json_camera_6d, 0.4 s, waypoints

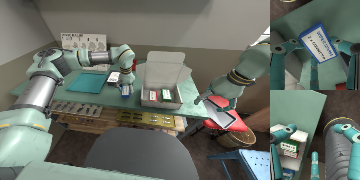R 341 52 422, 2 58 81, -37 76 -54, 89, tips 0 -52 147, 45 26 146, -45 26 147. L -48 3 590, 0 69 73, -100 0 0, 54, tips 0 44 147, 25 -18 145, -25 -17 145. Base. Head 7 46. Camera 490, 0 -69 -72
{"right": {"position": [0.341, 0.052, 0.422], "rotation": [0.930, 0.289, -0.226, -0.366, 0.760, -0.538], "gripper": 0.089, "thumb": [0.000, -0.052, 0.147], "index": [0.045, 0.026, 0.146], "middle": [-0.045, 0.026, 0.147]}, "left": {"position": [-0.048, 0.003, 0.590], "rotation": [-0.005, 0.727, -0.686, -1.000, -0.005, 0.003], "gripper": 0.054, "thumb": [0.000, 0.044, 0.147], "index": [0.025, -0.018, 0.145], "middle": [-0.025, -0.017, 0.145]}, "base": [0.000, 0.000, 0.000], "head": [0.116, 0.805]}

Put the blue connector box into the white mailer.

{"right": {"position": [0.341, 0.052, 0.422], "rotation": [0.930, 0.289, -0.226, -0.366, 0.760, -0.538], "gripper": 0.089, "thumb": [0.000, -0.053, 0.147], "index": [0.045, 0.027, 0.146], "middle": [-0.045, 0.027, 0.147]}, "left": {"position": [0.013, -0.034, 0.540], "rotation": [-0.038, 0.727, -0.686, -0.999, -0.029, 0.025], "gripper": 0.038, "thumb": [0.000, 0.021, 0.142], "index": [0.025, -0.002, 0.142], "middle": [-0.026, -0.001, 0.142]}, "base": [0.000, 0.000, 0.000], "head": [0.116, 0.804]}
